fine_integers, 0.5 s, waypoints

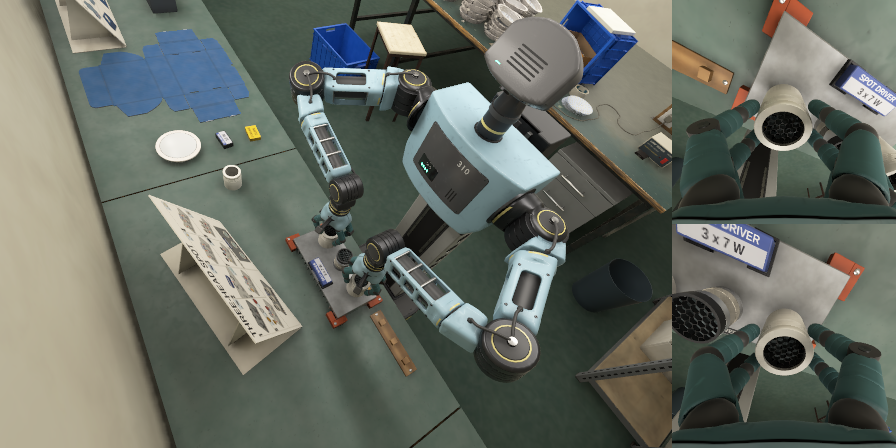R 338 -88 89, 0 0 -100, 38 -93 0, 49, tips 19 -33 131, 19 32 131, -19 33 131, -19 -33 131. L 338 87 89, 0 0 -100, 49 -87 0, 49, tips 19 33 131, 19 -33 131, -19 -31 131, -19 32 131. Base. Camera 720 264 944, -40 -36 -84, -85 50 19
33842,-8753,8897,-30822,-6026,39,4880,1866,-3256,13111,1857,3244,13062,-1857,3293,13079,-1857,-3273,13077,33831,8704,8939,30360,7910,-52,4930,1911,3272,13064,1857,-3277,13060,-1857,-3087,13100,-1857,3211,13104,0,0,0

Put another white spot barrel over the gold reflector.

33834,-8761,8912,-22290,-22093,51,4905,1866,-3251,13108,1857,3228,13065,-1857,3277,13082,-1857,-3300,13077,33815,8696,8884,20776,23487,-24,4848,1911,3284,13062,1857,-3237,13057,-1857,-3094,13044,-1857,3210,13095,-4,-2,1
